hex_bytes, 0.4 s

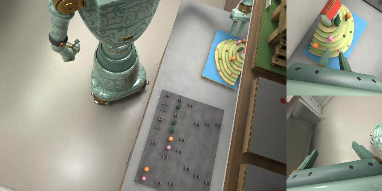R -356 1415 909, -11 53 84, 87 47 -18, 110. L 622 984 752, -1 87 -50, -100 -1 1, 30. Base. Camera 1945, 11 93 35, 99 -11 0

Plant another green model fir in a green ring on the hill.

800800800800800800000A75BBBABB68D8519BFA68800800800
